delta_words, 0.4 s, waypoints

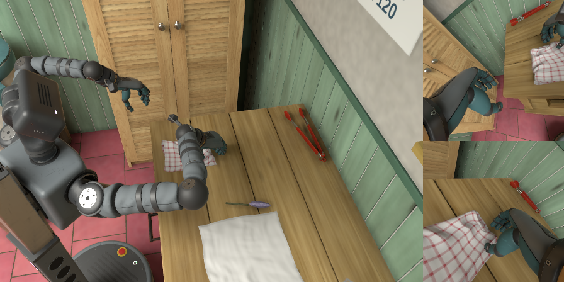R -5 1000 824, 0 100 5, 78 -3 62, 44, tips 15 17 125, 21 76 125, 4 77 125, -12 77 122, -28 78 109. L -268 905 972, 12 99 -7, -81 5 -59, 44, tips 15 -17 124, 21 -76 126, 4 -77 125, -13 -77 121, -28 -79 109. Camera 1879, 0 75 66, 100 0 0

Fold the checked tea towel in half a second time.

R left 1 down 6 tipaway 0 close 7t500504500i500496500m500496500r500496500l500497500 L right 0t499500500i500500500r500500500l500500500
